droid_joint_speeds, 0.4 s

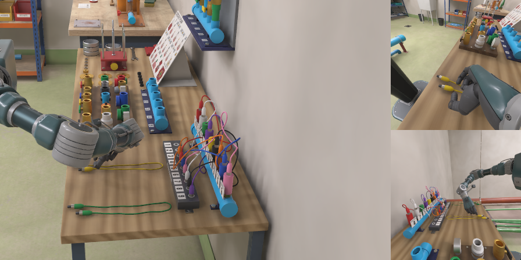R joints 81 45 -105 106 126 -56 -39, 351 -33 31, -50 -1 -86, 0 100 -1, 12, tips 17 28 106, 17 66 108, 6 44 75, -10 40 66, -21 39 59. Torso joints 646. Base. Camera 369 -1564 915, 18 88 -44, 98 -18 5

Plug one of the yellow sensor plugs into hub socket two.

[-0.11, -0.07, -0.02, 0.00, -0.06, 0.03, -0.10, 0.87, 0.000, 0.000, 0.000, 0.000, 0.000, 0.000, 0.000, 0.000, 0.000, 0.000, 0.000, 0.000, 0.000, 0.000, 0.000, 0.000, 0.000, 0.000, 0.000]
